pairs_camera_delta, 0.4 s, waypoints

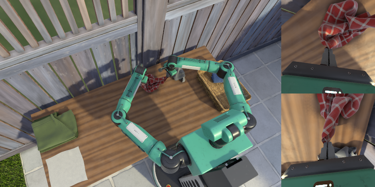R 225 -151 1626, -3 40 92, -56 -77 31, 2. L -7 -76 1588, -2 40 92, 96 27 -9, 2. Base. Camera 2326, 1 -43 -90

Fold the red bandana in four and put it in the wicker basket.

R: position x=+13 y=-8 z=-58 rotation rx=+2.2 ry=-0.5 rz=+2.7 grip=+1 | L: position x=-5 y=+5 z=-64 rotation rx=+3.0 ry=-4.3 rz=-8.3 grip=+1 | base forward=+0 left=+0 turn_left=+0.0
